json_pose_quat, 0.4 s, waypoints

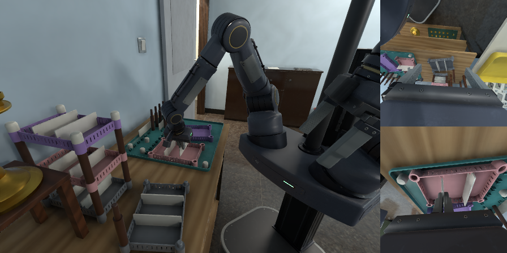R 383 -326 839, -31 -30 -90, 69 -72 0, 3. L 337 157 1103, 29 -29 -91, 71 70 0, 110. Base. Camera 683 299 1273, -43 -79 -43, -88 48 0
{"right": {"position": [0.383, -0.326, 0.839], "rotation": [0.085, 0.904, 0.364, -0.207], "gripper": 0.003}, "left": {"position": [0.337, 0.157, 1.103], "rotation": [0.193, 0.377, 0.902, -0.082], "gripper": 0.110}, "base": [0.000, 0.000, 0.000]}

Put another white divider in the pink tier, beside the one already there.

{"right": {"position": [0.382, -0.326, 0.831], "rotation": [0.084, 0.903, 0.367, -0.208], "gripper": 0.000}, "left": {"position": [0.336, 0.157, 1.104], "rotation": [0.191, 0.374, 0.904, -0.080]}}
